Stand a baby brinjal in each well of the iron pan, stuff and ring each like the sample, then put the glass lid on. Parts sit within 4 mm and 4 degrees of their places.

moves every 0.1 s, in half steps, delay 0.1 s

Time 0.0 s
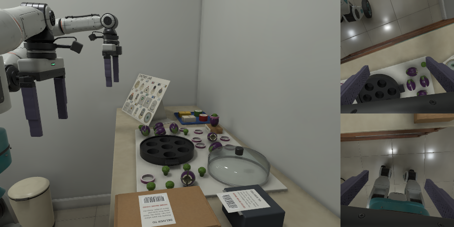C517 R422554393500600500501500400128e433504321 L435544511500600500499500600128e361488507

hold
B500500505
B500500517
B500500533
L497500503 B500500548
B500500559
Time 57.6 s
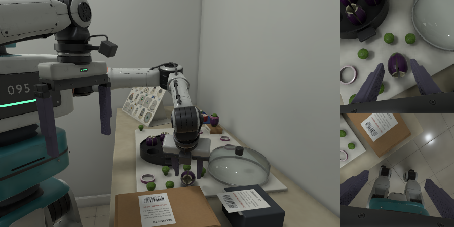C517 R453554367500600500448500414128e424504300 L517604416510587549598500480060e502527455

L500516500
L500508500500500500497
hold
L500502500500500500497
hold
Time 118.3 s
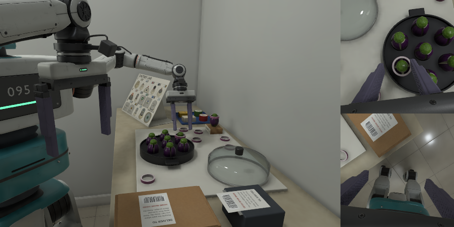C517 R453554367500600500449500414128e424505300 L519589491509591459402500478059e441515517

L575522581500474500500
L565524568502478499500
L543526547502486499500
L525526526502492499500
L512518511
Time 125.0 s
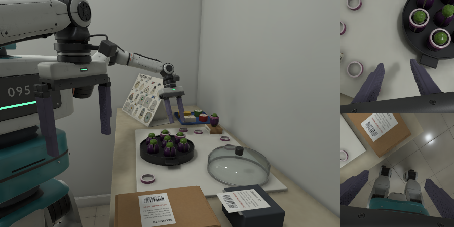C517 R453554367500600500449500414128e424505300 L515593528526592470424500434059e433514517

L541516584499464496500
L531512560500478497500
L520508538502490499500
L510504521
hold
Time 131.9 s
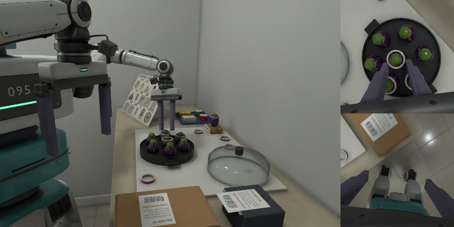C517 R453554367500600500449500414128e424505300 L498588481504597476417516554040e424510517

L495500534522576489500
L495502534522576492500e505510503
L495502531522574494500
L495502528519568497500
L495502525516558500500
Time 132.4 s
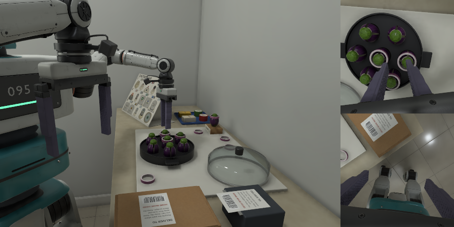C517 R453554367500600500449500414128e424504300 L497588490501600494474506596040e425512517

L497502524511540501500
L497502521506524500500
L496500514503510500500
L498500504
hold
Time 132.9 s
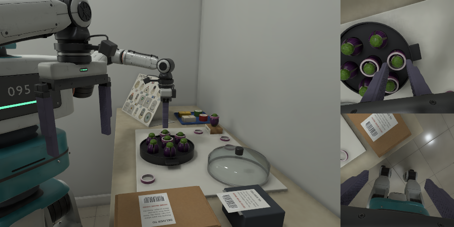C517 R453554367500600500449500414128e424504300 L496588495500600500495500600040e425511517

hold
L502514499
L500526497
L500528497
L500524500
L501518502
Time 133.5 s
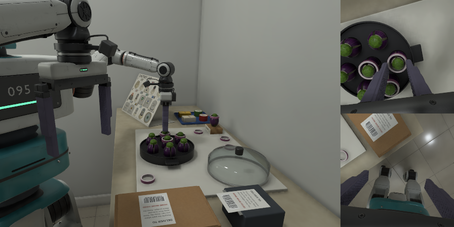C517 R453554367500600500449500414128e424504300 L497593494500600500495500600040e426512517

L500512503
L500508503
L500504500
L500502500
hold
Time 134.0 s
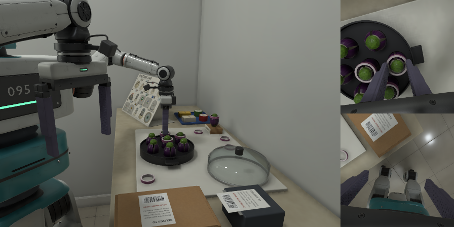C517 R453554367500600500449500414128e424504300 L497596495500600500495500600040e427512517

L500498500
L500494500
L500484500
L500476500
L500470500e493504501
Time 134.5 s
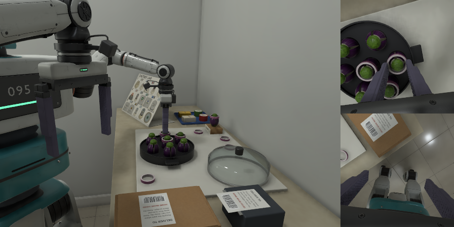C517 R453554367500600500449500414128e424504300 L497593494500600500495500600040e426512517

L500468500
L500480500
L500494500
hold
hold
L496494480500500500519
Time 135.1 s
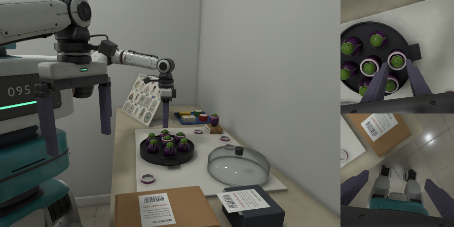C517 R453554367500600500449500414128e424505300 L497588494500600500495500600040e425512517

L491488453500500503500
L485492418499498511500
L478500389497496518500
L475504373496494522500
L475504371495494525500e610544487
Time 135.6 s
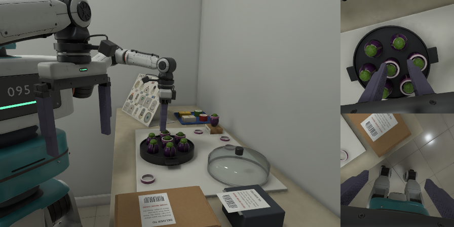C517 R453554367500600500449500414128e424505300 L492587474491600499492500600059e439513516

L474504369495494525500
L474502369495494525500
L472506370495494525500
L475510373497494524500
L478522389499494520500
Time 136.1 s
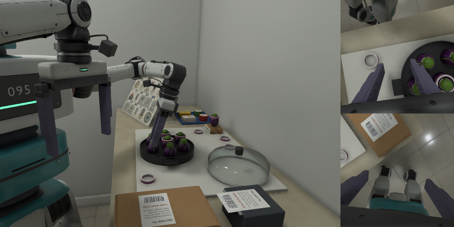C517 R453554367500600500449500414128e424504300 L485588438467594495487501599059e472533504

L482536412497496515500
L488540447498498510500
L496534477
L499520493
hold
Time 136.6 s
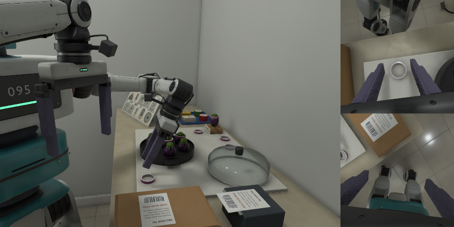C517 R453554367500600500449500414128e424504300 L481597422458591494484499599059e481542495

hold
hold
L500516500
L498534501500500500497
L498544501
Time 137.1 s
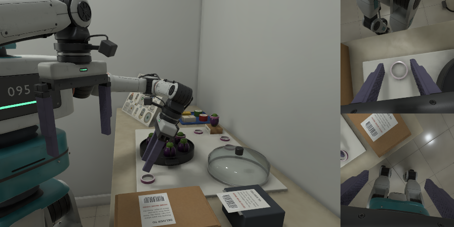C517 R453554367500600500449500414128e424504300 L481600422458591494484500599059e480543495

L501548502
L501542502499500498497
L500532500
L500520500500500500497
L500510500
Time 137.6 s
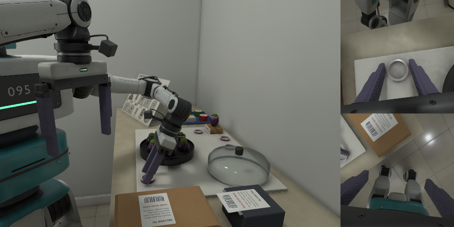C517 R453554367500600500449500414128e424504300 L481610422458591493484500599051e480545496

L500504500500500500497
hold
L500500500
L500500500500500500497
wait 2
L500498500
L500486500
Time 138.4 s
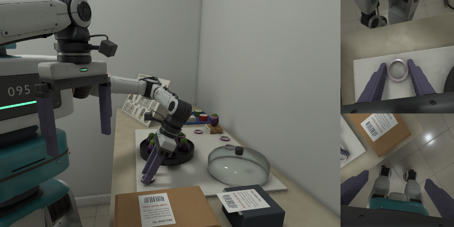C517 R453554367500600500449500414128e424504300 L481611422458590493485500599047e480545495

L501470502499500498497
L501448510
L498430525
L498426552
L497434579501500502500
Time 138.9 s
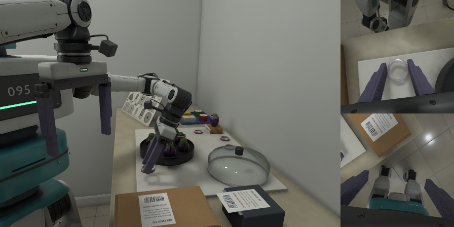C517 R453554367500600500449500414128e424504300 L481598426459591493485501599046e476538501

L497450600
L496466615e412426555
L496478620e408430543
L496484620e411440532
L496488620e420452521
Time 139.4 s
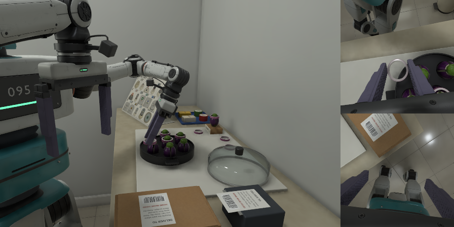C517 R453554367500600500448500414128e424505300 L481587456459591493484501599046e452519514

L496488615
L497494595
L499504572
L500516543
L500522518
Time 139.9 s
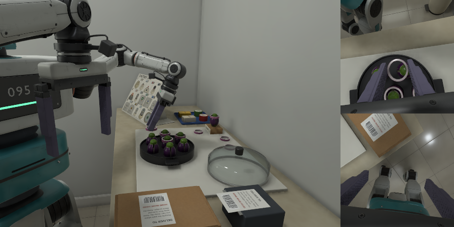C517 R453554367500600500449500414128e424505300 L480586480458591492484501599046e440512516

L500516506
hold
hold
hold
L500508500
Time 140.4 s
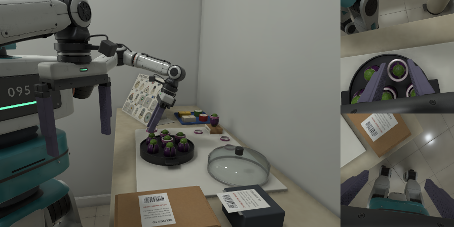C517 R453554367500600500449500414128e424505300 L480589483458591493484500599046e440512516

L501518502
L501522502
L500522500
L502522499
L500520500
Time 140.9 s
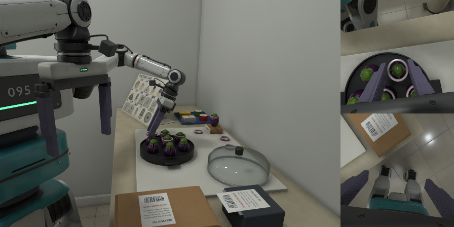C517 R453554367500600500449500414128e424505300 L480594483458591493484500599046e442512516

L500514500
L500508500500500500503
L500506500
hold
hold
